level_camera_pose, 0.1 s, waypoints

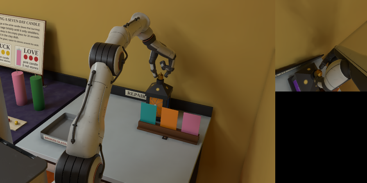R 142 566 1313, -1 100 1, 98 1 19, 17, tips 22 39 176, 22 94 178, 9 62 105, -14 57 93, -30 56 84. Base. Camera 1667, 2 45 89, 100 -4 0
R536641578499600501598501519017t500500500i500500500m500500500r500500500l500500500 B500500500

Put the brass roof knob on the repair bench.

R535642578499600499599501484017i500499500m500501499r500500499 B500501500
